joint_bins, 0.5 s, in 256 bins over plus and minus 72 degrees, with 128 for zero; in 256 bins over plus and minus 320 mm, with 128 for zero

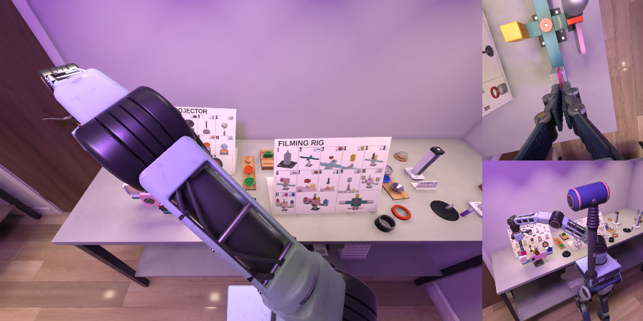R joints -63 47 -19 56 14 78 136, 408 508 237, 1 0 -100, -100 -1 -1, 2. Torso joints 406. Base. Head 0 46. Camera 1 135 694, 70 0 -72, 0 -100 0

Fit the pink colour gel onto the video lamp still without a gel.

128 134 129 120 129 130 131 0 128 128 128 128 128 128
